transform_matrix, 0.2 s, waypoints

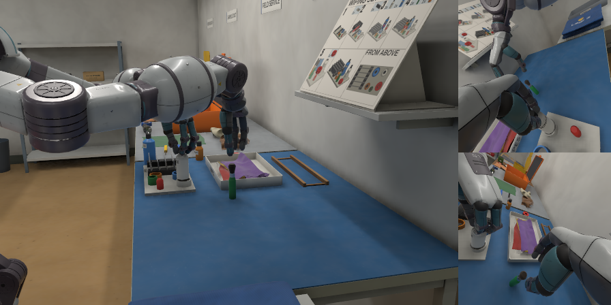R 873 -28 164, 0 1 -100, 39 92 1, 49, tips 21 23 153, 30 93 155, 6 93 154. L 709 77 136, 6 -1 -100, -79 62 -5, 10, tips 21 -42 153, 30 -71 154, 5 -74 155. Base. Camera 765 -1241 455, 7 97 -25, 100 -8 -2
right matrix: -0.922 0.387 0.001 0.873 0.387 0.922 0.006 -0.028 0.001 0.006 -1.000 0.164; gripper: 0.049; thumb: 0.021 0.023 0.153; index: 0.030 0.093 0.155; middle: 0.006 0.093 0.154
left matrix: -0.615 -0.786 0.061 0.709 -0.788 0.616 -0.006 0.077 -0.033 -0.051 -0.998 0.136; gripper: 0.010; thumb: 0.021 -0.042 0.153; index: 0.030 -0.071 0.154; middle: 0.005 -0.074 0.155
base: 0.000 0.000 0.000

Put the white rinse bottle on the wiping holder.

right index: 0.030 0.092 0.155
left matrix: -0.615 -0.786 0.061 0.710 -0.788 0.616 -0.005 0.077 -0.033 -0.051 -0.998 0.134; gripper: 0.000; thumb: 0.021 -0.050 0.151; index: 0.030 -0.067 0.153; middle: 0.006 -0.068 0.153
